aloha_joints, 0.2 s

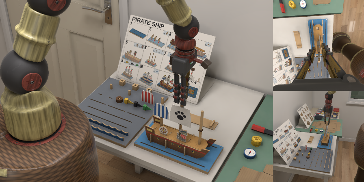R joints 18 26 20 104 1 29 -120, 540 -166 237, 1 0 -100, -98 -19 -1, 25. Torso joints 410. Base. Camera -508 -922 1207, 59 55 -59, 67 -74 -2
[0.319, 0.446, 0.355, 1.817, 0.013, 0.514, -2.097, 0.19, 0.410, 0.000, 0.000, 0.000]

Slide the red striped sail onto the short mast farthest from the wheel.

[0.284, 0.398, 0.326, 1.819, 0.010, 0.592, -2.059, 0.21, 0.410, 0.000, 0.000, 0.000]
